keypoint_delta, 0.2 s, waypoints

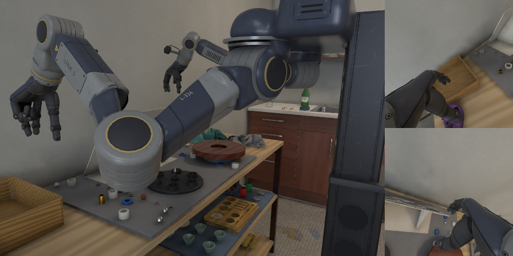R -89 89 1295, -1 100 0, -62 -1 78, 74, tips 15 2 125, 23 91 125, 6 92 125, -10 40 66, -21 39 60. L -342 144 636, 0 100 0, 85 0 -52, 81, tips 15 -1 126, 23 -96 127, 6 -97 126, -10 -40 65, -21 -39 58. Base. Camera 455, 0 20 98, 100 -1 0

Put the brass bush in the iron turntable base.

R539551500503499495498501502t500500500m500499500r500500500l501500500 L506520526495501504503501499t500496500i500501500m500502499r500500500l500500500 B500500500
